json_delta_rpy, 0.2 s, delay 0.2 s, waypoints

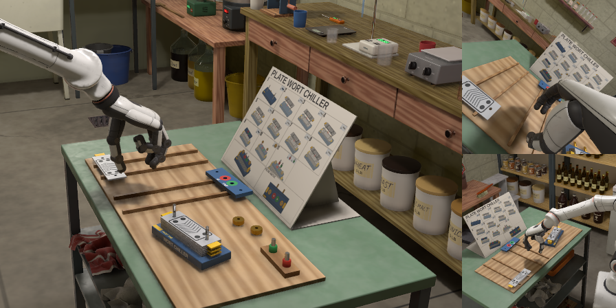R 588 -97 110, -1 -1 -100, 97 -26 -1, 57, tips 21 27 176, 34 105 178, 9 106 177, -14 57 94, -30 56 85. Base. Camera -363 -1322 806, 66 63 -40, 70 -72 3

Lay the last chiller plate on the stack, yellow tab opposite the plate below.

{"arm": {"position": {"x": 22.7, "y": 94.5, "z": -10.5}, "rotation": {"roll": 0.4, "pitch": -0.1, "yaw": -2.4}, "thumb": {"thumb_x": 0.1, "thumb_y": -0.2, "thumb_z": 0.0}, "index": {"index_x": 0.0, "index_y": -0.7, "index_z": -0.3}, "middle": {"middle_x": 0.0, "middle_y": 0.1, "middle_z": 0.0}, "ring": {"ring_x": -0.1, "ring_y": 0.9, "ring_z": -1.4}, "little": {"little_x": -0.1, "little_y": 0.1, "little_z": -1.3}}, "base": {"forward": 0.1, "left": 0.5, "turn_left": 0.0}}
